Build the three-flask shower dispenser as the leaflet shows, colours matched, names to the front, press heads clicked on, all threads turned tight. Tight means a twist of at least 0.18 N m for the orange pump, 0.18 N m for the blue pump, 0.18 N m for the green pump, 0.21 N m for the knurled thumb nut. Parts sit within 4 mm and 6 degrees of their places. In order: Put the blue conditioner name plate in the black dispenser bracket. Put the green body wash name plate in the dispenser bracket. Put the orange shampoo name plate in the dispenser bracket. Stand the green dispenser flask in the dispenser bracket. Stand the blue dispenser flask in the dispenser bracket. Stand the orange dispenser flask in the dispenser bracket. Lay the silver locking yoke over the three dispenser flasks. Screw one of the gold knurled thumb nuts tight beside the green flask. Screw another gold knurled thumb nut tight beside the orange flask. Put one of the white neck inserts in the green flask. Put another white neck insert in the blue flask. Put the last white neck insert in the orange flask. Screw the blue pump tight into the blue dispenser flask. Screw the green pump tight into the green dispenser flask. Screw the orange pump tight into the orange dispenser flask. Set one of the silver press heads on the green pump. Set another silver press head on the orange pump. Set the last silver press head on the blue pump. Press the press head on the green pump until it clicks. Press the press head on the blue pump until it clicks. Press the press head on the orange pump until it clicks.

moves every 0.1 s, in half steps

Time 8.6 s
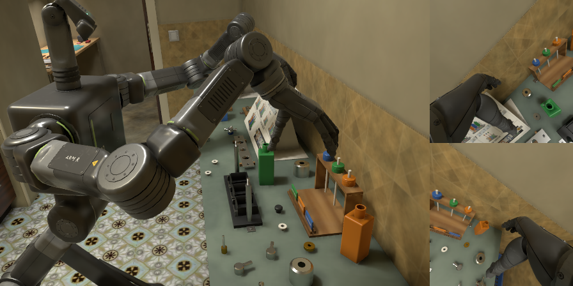C526 R541583411500600500599500488096t515488623i521606624m504606625r487607622l472604602e465571366 L545585524500600500401500512096t515512623i521394624m504394625r487393622l472396602e476582574

R498498499 L498498499
hold
Ri501500500r500489501l500498501
Ri502500500m501500500r500458494l502476507
R496498499m502500500r502436467l506446496 L496496499
Rm502500500r503447447l507438468
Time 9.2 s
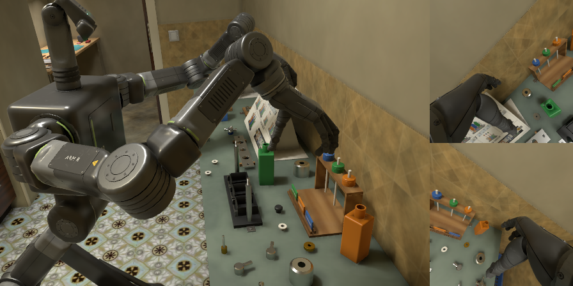C526 R541583411500600500599500488096t515488623i523605624m505606625r488565615l474579609e465571366 L545586524500600500401500512096t515512623i521394624m504394625r487393622l472396602e476582574

Ri501500500r502475452l504461454
Rl502487462
Rl500501484
Rl501500495
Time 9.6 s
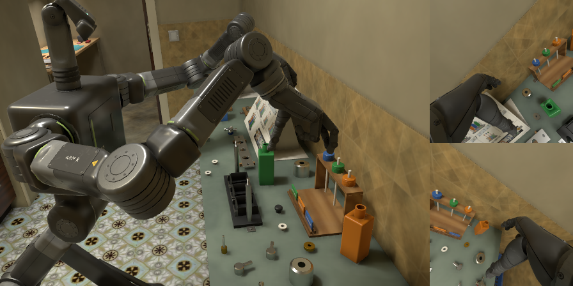C526 R540583411500600500599500488096t515488623i524605624m506606625r490540567l478539562e465571366 L545585524500600500401500512096t515512623i521394624m504394625r487393622l472396602e476582574

Rr500500499
Rl501500498 Li501500500r500511501l500502501
Li502500500m501500500r500542494l502524507
Rl500500499 Lm502500500r502564467l506554496
Li502500500r503553448l507562468
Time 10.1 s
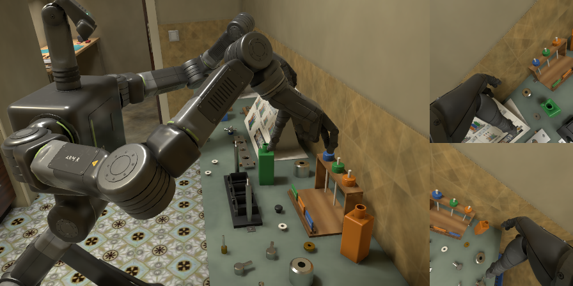C526 R540583411500600500599500488096t515488623i524605624m506606625r490540566l479539560e465571366 L545585524500600500401500512096t515512623i523395624m505394625r488435615l474421609e476582574

Lr502525453l504539454
Ll502513464
Lr500500492
L498498499r500500497
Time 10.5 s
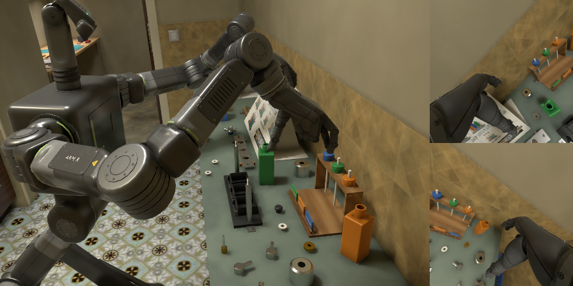C526 R540583411500600500599500488096t515488623i524605624m506606625r490540566l478539560e465571366 L545585524500600500401500512096t515512623i524395624m506394625r490460569l478461564e476582574

Ll501500498 B501503506
B502511521
Ll500500498 B504520539
Ll500500498 B505527551
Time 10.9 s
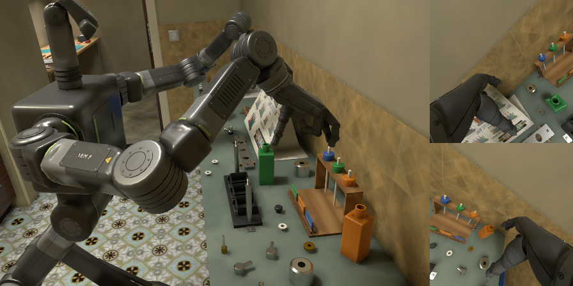C526 R545583422500600501600500494096t515488623i524605624m506606625r490540566l478539560e473571374 L542585535500600501400500506096t515512623i524395624m506394625r490460566l479461562e471582582

B506529554
B505526547
Ll500500499 B503518534
B501507514
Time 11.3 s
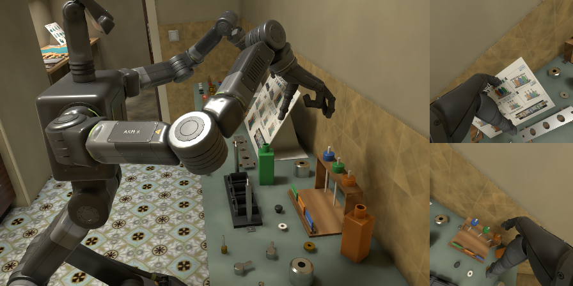C526 R553583455500600499600501507096t515488623i524605624m506606625r490540566l478539560e488571396 L536586567500600499400500493096t515512623i524395624m506394625r490460566l479461560e457582602

hold
hold
R501500498
hold
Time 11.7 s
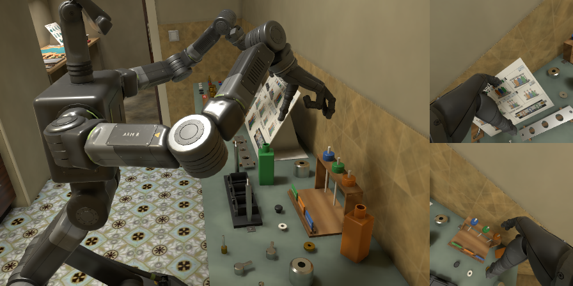C526 R553583454500600500600500508096t515488623i524605624m506606625r490540566l478539560e488571396 L534585565500600500400500492096t515512623i524395624m506394625r490460566l478461560e457582602

hold
hold
hold
hold
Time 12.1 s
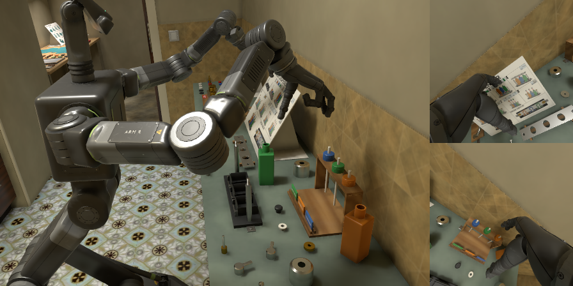C526 R553583456500600500600500508096t515488623i524605624m506606625r490540566l478539560e489571397 L534586568500600500400500492096t515512623i524395624m506394625r490460566l478461560e457582602

hold
R499514494t500503501i500494501m500497500
R499534492t500508501i500489501m500492500
R501552486t500512501i500486501m500488500
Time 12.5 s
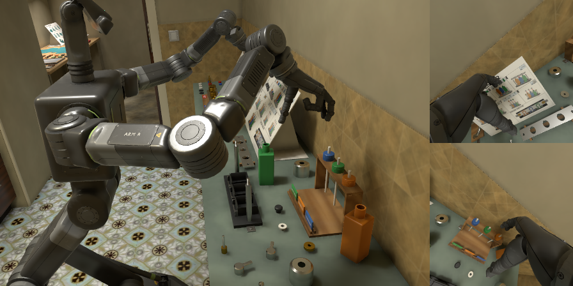C526 R553585455500600500600500508096t515489623i524602625m506605625r490540566l478539560e488573395 L534585567500600500400500492096t515512623i524395624m506394625r490460566l478461560e457582602

R502564481t500511501i500488500m500488500
R502578476t500512500i500489500m500488500
R503588474t500512500i500489500m500488500
R503592474t500511500i500489500m500488500
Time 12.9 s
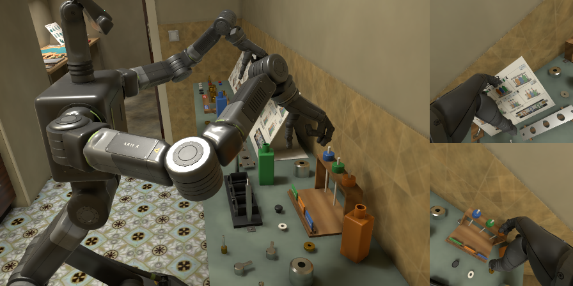C526 R554603451500600500600500508065t515506625i524584626m506588625r490540566l478539560e485582389 L534585567500600500400500492096t515512623i524395624m506394625r490460566l478461560e457582602

R503592474t500511500i500489500m500488500
R503592474t500510500i500488500m500488500
R503592474t500510500i500495500m500488500
R503586477t500509500i500494500m500495500
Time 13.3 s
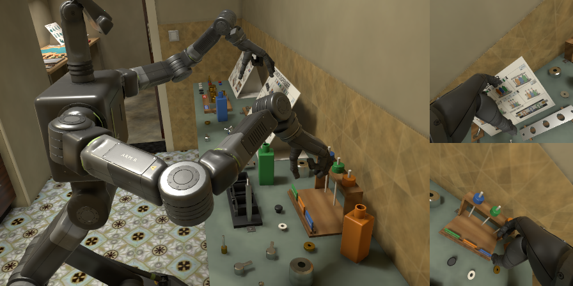C526 R555624445500600500600500508039t515518625i524571626m506573625r490540566l478539560e481592384 L534585567500600500400500492096t515512623i524395624m506394625r490460566l478461560e457582602

R502580478t500505500i500496500m500495500
R502568481t500504500
R501552486t500504499i500497499m500497499
R500534490t501519495i499491497m500491497r500501498l501500498
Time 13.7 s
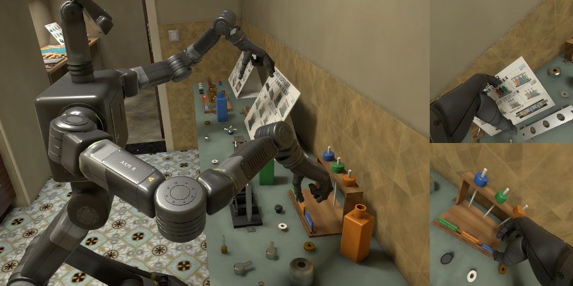C526 R556639442500600500600500508028t515524625i524567625m506568625r490540566l478539560e478598381 L534585567500600500400500492096t515512623i524395624m506394625r490460566l478461560e457582602

R498522493t500504499i500498499m500498499r500501500l501500500
R498510496t501512497i499495499m500494498r500501498l500500498
Rt499491503i501506502m500504502r500500501l500500501
Rt500493502
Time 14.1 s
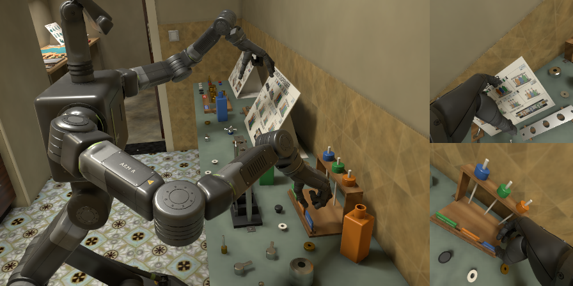C526 R556642441500600500600500508012t516535622i523562624m506563623r490541565l479539559e477599381 L534585567500600500400500492096t515512623i524395624m506394625r490460566l478461560e457582602

Ri501505501
hold
hold
R497496500
R497494500
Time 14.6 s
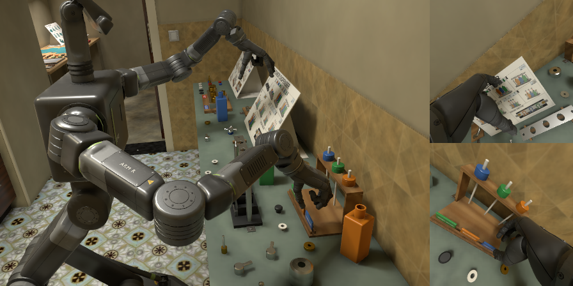C526 R556642441500600500600500508025t515527624i524567625m506567625r490540566l479539560e477599381 L534585567500600500400500492096t515512623i524395624m506394625r490460566l478461560e457582602

hold
hold
hold
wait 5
R497526500t500506500i500495500m500495500
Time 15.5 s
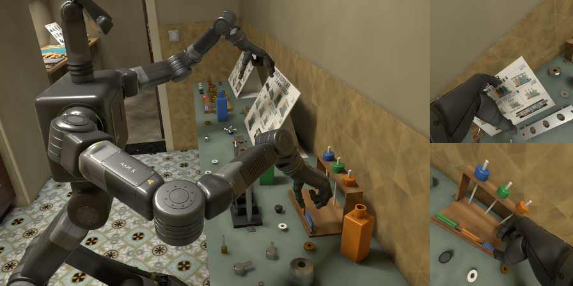C526 R556642441500600500600500508025t515527624i524567625m506567625r490540566l479539560e477599381 L534585567500600500400500492096t515512623i524395624m506394625r490460566l478461560e457582602

R499552502
R499552502m500495500
R498532499t500505500i500495500m500495500
R498514499t500504500i500495500m500495500
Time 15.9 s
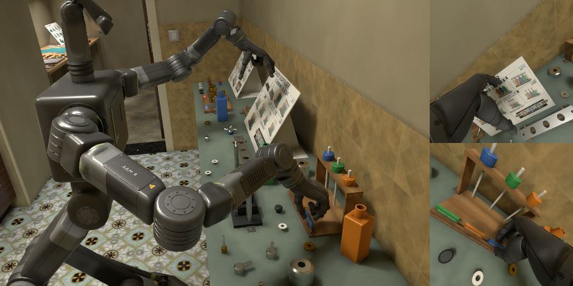C526 R556652441500600500600500508012t515534624i524561625m506560626r490540566l479539560e477603382 L535585567500600500400500492096t515512623i524395624m506394625r490460566l478461560e457582602

Rt500504500i500495500m500495500
Rt500505500i500495500m500494500
Ri500495500m500495500
Rt499505500i500495500m500494500
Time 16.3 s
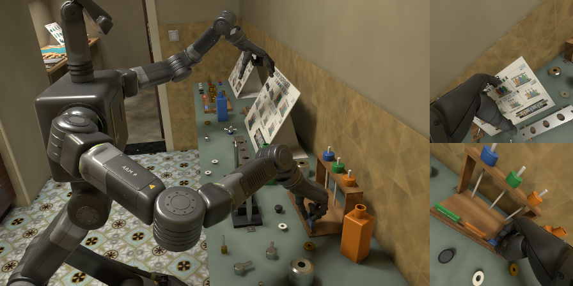C526 R556652441500600500600500508002t515538625i524555626m506555626r490540566l479539560e477603382 L534585567500600500400500492096t515512623i524395624m506394625r490460566l478461560e457582602

Rt499500500i500495500m500499500
Rt500506498i499498499m500497498r500500499l500500499
Rt501512495i498496497m500495496r500500497l500500497
Rt502517493i498495497m500493496l501500497
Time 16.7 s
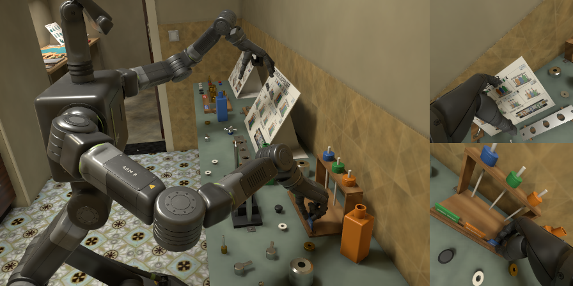C526 R556652441500600500600500508001t515538625i524554625m506554626r490540565l478539559e477603382 L534585567500600500400500492096t515512623i524395624m506394625r490460566l478461560e457582602

Rt502515494r500500497
R498494499r500500497l501501497
R497480500t501513495
R497460500m499492496r500500497
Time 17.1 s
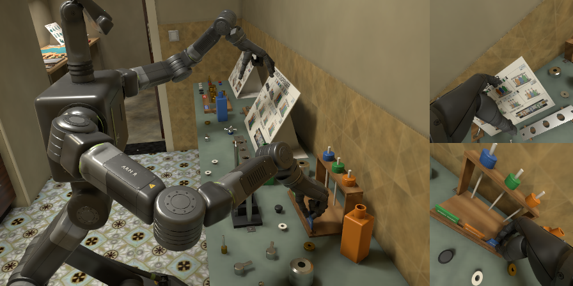C526 R556650441500600500600500508000t515539624i524554625m507554625r490540561l479540555e477603382 L534585567500600500400500492096t515512623i524395624m506394625r490460566l478461560e457582602

R495442503498500499500r500501497l500500498
R491430511e507482504
R480428530497500497500i498493497r500501497l500501498
R467436553495500496500
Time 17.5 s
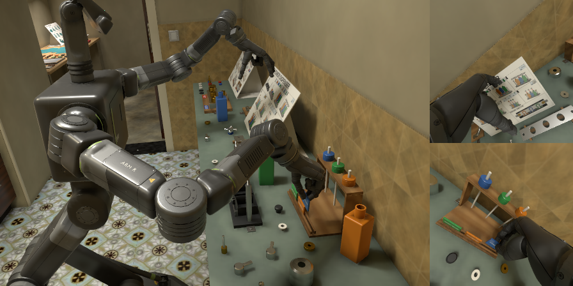C526 R554637444501600499600499508000t515539624i524554625m507554625r490541558l479540553e478598382 L534585567500600500400500492096t515512623i524395624m506394625r490460566l478461560e457582602

R454464569493500496500
R444490578494500498500r500501499l500501499
R431504572494500498500
R421506562495500496500
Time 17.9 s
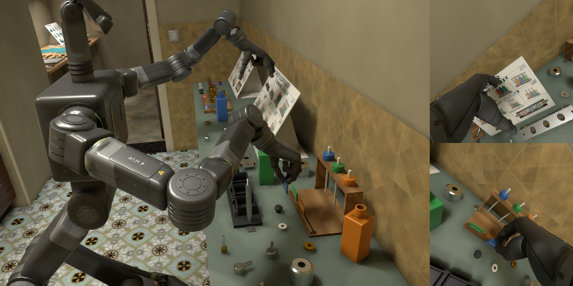C526 R543633460504600494600497508000t515539624i523554625m507554625r490542557l478542552e483598389 L534586567500600500400500492096t515512623i524395624m506394625r490460566l478461560e457582602

R415506554495500496500i499494498r499501499l500500499
R410508550494500498500
R408506544494500498500
R407504541494500498500e519490536
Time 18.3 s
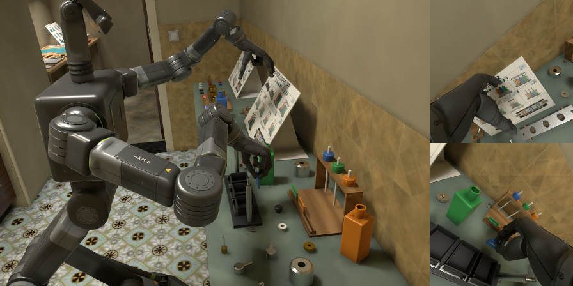C526 R524635471507599490599494508000t515539624i524555625m507554625r489543556l478542551e485600395 L534585567500600500400500492096t515512623i524395624m506394625r490460566l478461560e457582602

R412506539494500498500e527462540
R421508534494500498500e528450541
R433514525e521460540
R448520520e514476537
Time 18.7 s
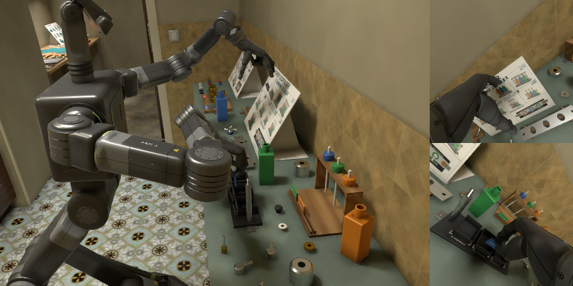C526 R506638479509599486599492509000t515539624i524555625m507554625r489543556l478542551e491592404 L534585568500600500400500492096t515512623i524395624m506394625r490460566l478461560e457582602

R470520512500500500500e508486525
R486516504e504492514
R493510499e502496504
hold
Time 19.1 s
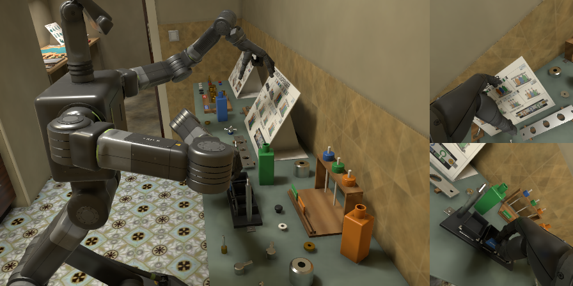C526 R503641480509599486599492508000t515539624i524555625m507554625r489543556l478542551e492590407 L534586567500600500400500492096t515512623i524395624m506394625r490460566l478461560e457582602

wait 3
R500498497
hold
R500500497
hold
hold
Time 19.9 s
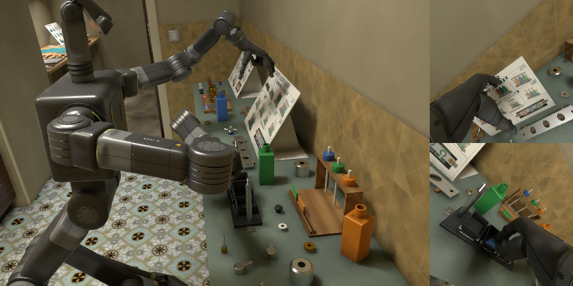C526 R503642480509599486599492509000t515539624i524555625m507554625r489543556l478542551e492590407 L534585567500600500400500492096t515512623i524395624m506394625r490460566l478461560e457582602

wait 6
Rt502513496
R498504499498500499500
R500508500498500496500e503494505
R503510500498502496500e504488511
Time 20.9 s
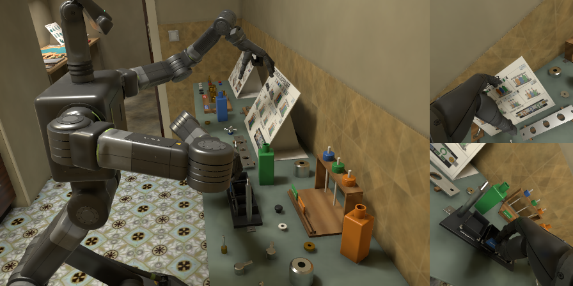C526 R504643480510598485599491509000t516539624i524555625m507554625r489543556l478542551e492590408 L534585567500600500400500492096t515512623i524395624m506394625r490460566l478461560e457582602

R506506499500506497500e504488511
R503506500500508500500e504490511
R501508498500504500500e504488508
R500508500500496500500e503484500
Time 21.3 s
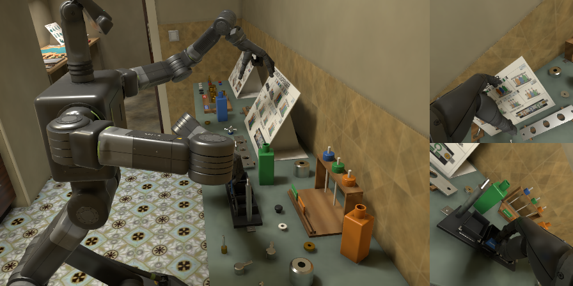C526 R505645480510598485599490506000t516539624i524554625m507554625r489543556l478542551e493587410 L534586567500600500400500492096t515512623i524395624m506394625r490460566l478461560e457582602

R500506500500488500500e501480493
R500504500501486498500
R499504502
R497504500503496500500
